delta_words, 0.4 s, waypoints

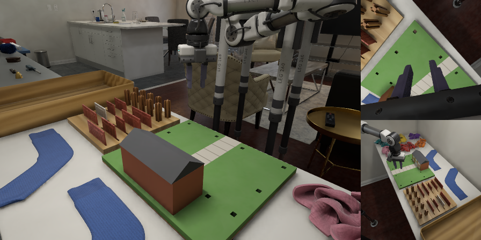R 51 217 717, 0 100 0, 98 0 18, 32. Base. Camera 406, 0 43 90, 100 0 0

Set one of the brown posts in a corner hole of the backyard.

R left 106 down 31 away 69 ccw 28
